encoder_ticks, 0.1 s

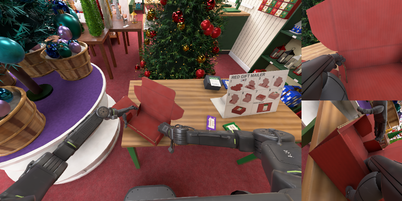R joints 46 45 -92 112 9 -49 38, 432 -102 37, 23 -20 -95, 64 77 0, 11, tips 12 35 99, 18 59 104, 3 59 103, -10 60 101, -23 66 92. L joints 27 30 -39 75 86 -47 -13, 527 92 65, -24 -57 -78, -88 46 -7, 81, tips 12 31 89, 18 -111 90, 3 -111 91, -11 -111 87, -26 -105 71. Torso joints 800. Base. Head -3 49. Camera 131 -4 688, 66 -3 -75, -5 -100 0
2577,2557,996,3319,2148,1487,2481,11,12,35,99,18,59,104,3,59,103,-10,60,101,-23,66,92,2360,2385,1604,2905,3025,1508,1899,81,12,31,89,18,-111,90,3,-111,91,-11,-111,87,-26,-105,71,800,0,0,2048,2016,2602

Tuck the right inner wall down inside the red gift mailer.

2578,2557,995,3319,2150,1486,2480,0,14,46,96,17,39,98,3,48,102,-10,59,101,-23,56,92,2357,2367,1605,2874,3033,1512,1866,81,12,31,89,18,-110,90,3,-111,91,-11,-111,88,-26,-105,69,800,0,0,2048,2017,2602
